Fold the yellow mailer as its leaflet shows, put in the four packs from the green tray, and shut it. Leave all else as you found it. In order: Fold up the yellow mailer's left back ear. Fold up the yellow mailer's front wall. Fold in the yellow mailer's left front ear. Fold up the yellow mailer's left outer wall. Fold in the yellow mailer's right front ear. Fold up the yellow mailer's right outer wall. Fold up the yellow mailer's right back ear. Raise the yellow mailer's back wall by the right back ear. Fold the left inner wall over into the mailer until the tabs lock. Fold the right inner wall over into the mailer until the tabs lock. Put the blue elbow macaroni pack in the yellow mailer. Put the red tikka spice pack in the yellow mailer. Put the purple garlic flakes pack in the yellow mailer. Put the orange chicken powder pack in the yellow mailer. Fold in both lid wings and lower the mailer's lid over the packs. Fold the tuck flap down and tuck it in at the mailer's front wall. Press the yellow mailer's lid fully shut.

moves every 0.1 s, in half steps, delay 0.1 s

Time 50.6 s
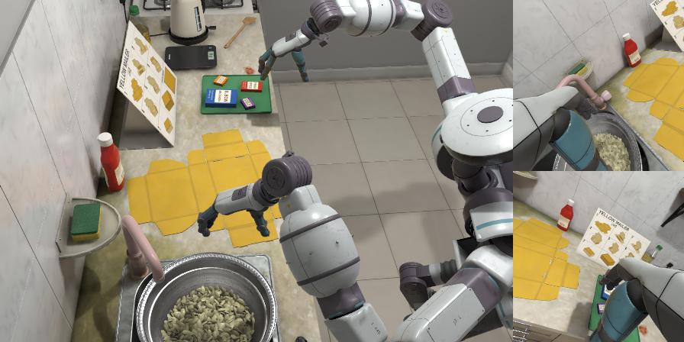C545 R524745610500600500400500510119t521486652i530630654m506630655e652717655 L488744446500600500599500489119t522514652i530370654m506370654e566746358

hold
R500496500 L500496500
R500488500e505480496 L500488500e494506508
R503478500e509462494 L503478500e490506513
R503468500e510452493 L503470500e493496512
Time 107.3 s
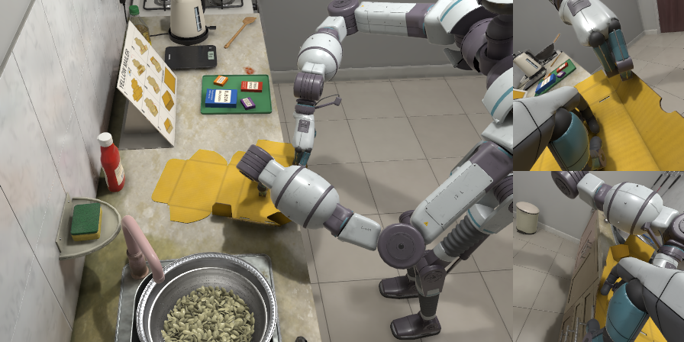C545 R542791549500600501480501402034t529520636i524595638m509554593e580730680 L508799532500600500489500401000t522458631i528430632m509446591e592762447

R507498498t491507499
R498468526e512472524
R495446552496504502500t494506499i500499501
R499442567493512502500
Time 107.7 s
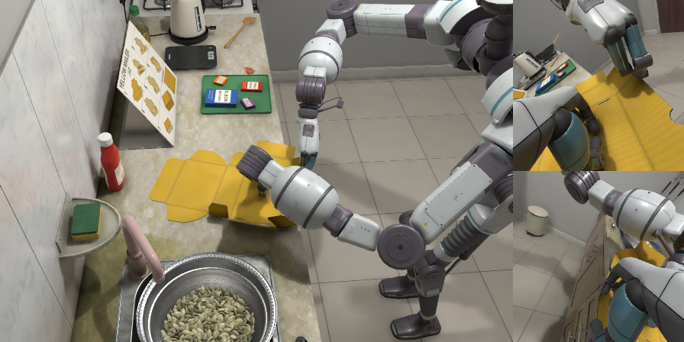C545 R543788550499600500483499401028t521526636i524595638m509554593e583726685 L508799532500600500489500401000t522458631i528429632m509446591e592762447

R503456568489522504500t502497500
R504474561487528507500t504495501
R505486556487532507500i500501500
R505490552487532507500
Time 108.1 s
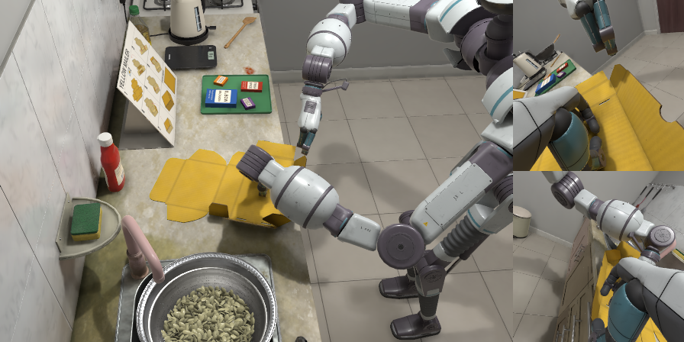C545 R544779564494599492466490406030t522523636i524594639m509554593e599722700 L508799532500600500489500401000t522458631i528429632m509446591e592762447

R505492552484532508500t501499500
R505490552486532509500
R505492552487532507500
R505496546486532509500
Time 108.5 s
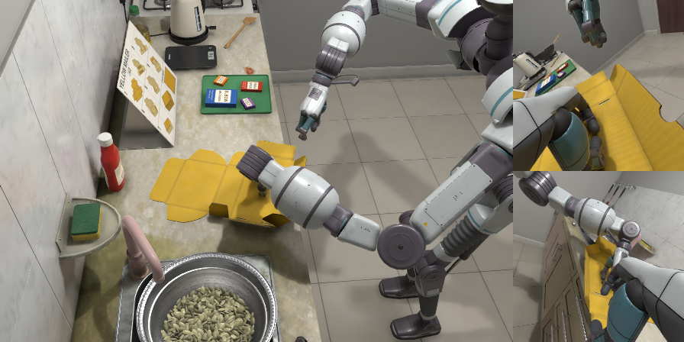C545 R545776575485598483445478419032t524522637i524595639m509554593e615719711 L508799532500600500489500401000t522458631i528429632m509446591e592762447

R506502542487532510500
R505512536491532511500
R503526525496532512500e533516510
R503540512499532514500
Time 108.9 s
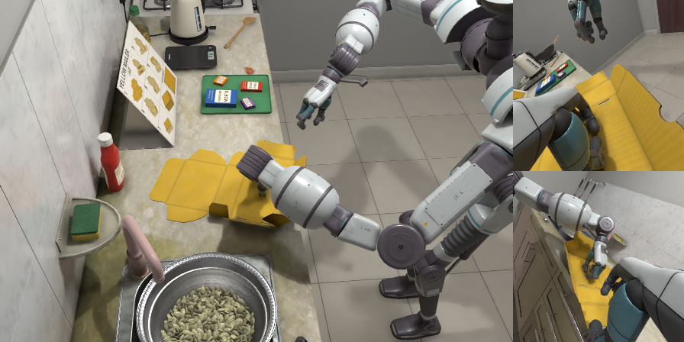C545 R546777584474594480430467437032t524522637i524595639m509554593e627720715 L508799532500600501489501401000t522458631i528429632m509446591e592762447

R502554501502532517500
R500560493502530517500
R499556492503528515500
R499544494504522511500
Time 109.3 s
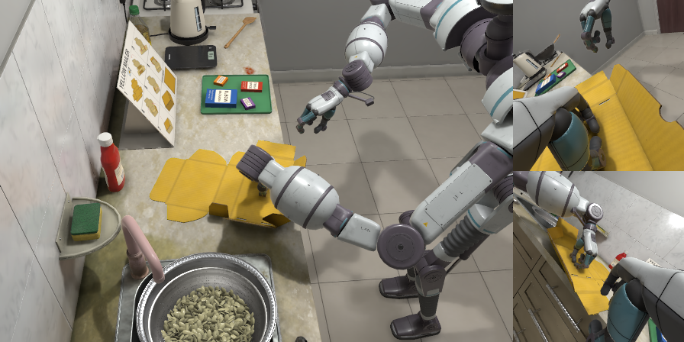C545 R546787584459591488421459454032t524522637i524595639m509554593e627735711 L508799532500600501489501401000t522458631i528429632m509446591e592762447

R498526496
Lm500500499
R498504499502500501500
hold
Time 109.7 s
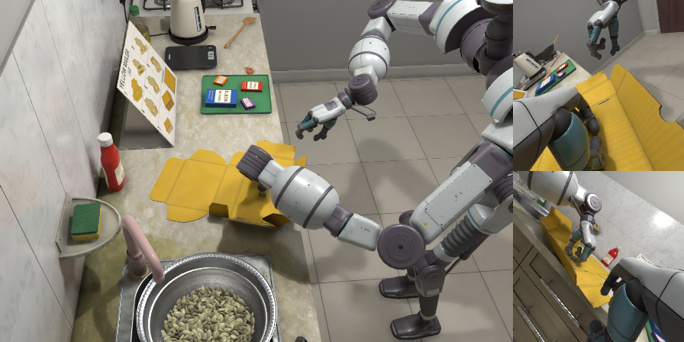C545 R546791584455589492420456459032t524522637i524595639m509554593e627740709 L508799532500600500489500401000t523458631i528429632m509446591e592762447

hold
R494498501 L502502501
R492490501 L502482501
R490482503 L495468496501490498500
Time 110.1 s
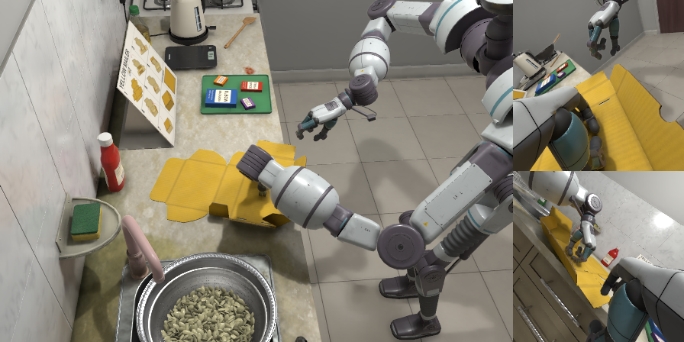C545 R546791584455589492420456459032t524522637i524595639m509554593e627740709 L508799532500600500489500401001t524458633i527427634m509446591e592762447

R490476503 L489462491504478495500m500500502
R492472501 L487478485505470494500i500499500
R489470501501500498500e486480505 L482492481506466492500
R489472501502500497500 L480500480506464492500e516504479
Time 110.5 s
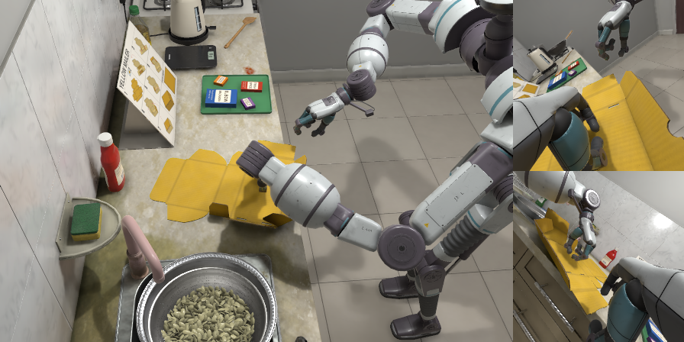C545 R544785584455589492420456459032t524522637i524595639m509554593e625736709 L506792530504600503506503400002t524458633i527425635m509446592e594762444

R493476500502498494500 L479498481506464492500
R498484496503496490500 L481496483506464492500
R503490492504496488500 L483498482506464492500
R507496490504496485500 L482500481506464492500
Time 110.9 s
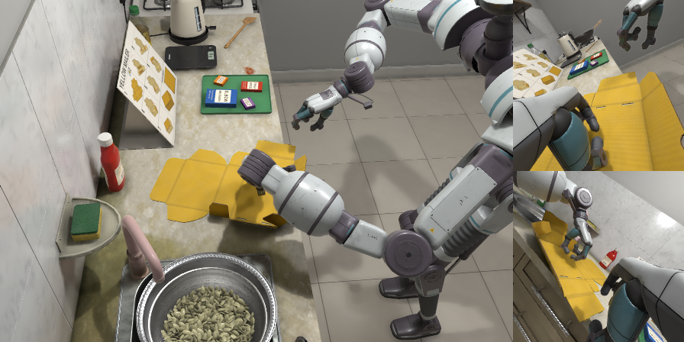C545 R543780584460591493419461457032t524522637i524595639m509554593e621733709 L501791526509599509533506406003t524458633i527425635m509446592e597763441

R510500490505496484500 L482500481506464492500
R509502489507496485500 L482498481506464492500
R509504489507494485500 L482498481506464492500
R511504489505494484500 L483498482505464494500
